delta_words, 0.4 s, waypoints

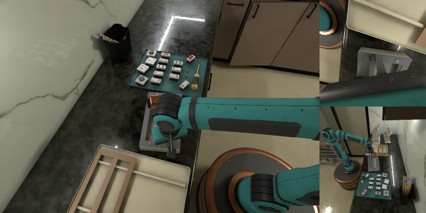R 18 628 262, 1 100 0, -96 1 -27, 18. Base. Camera 692, -2 82 57, 100 3 0

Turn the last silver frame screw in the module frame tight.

R right 1 up 1 ccw 61 B500500500
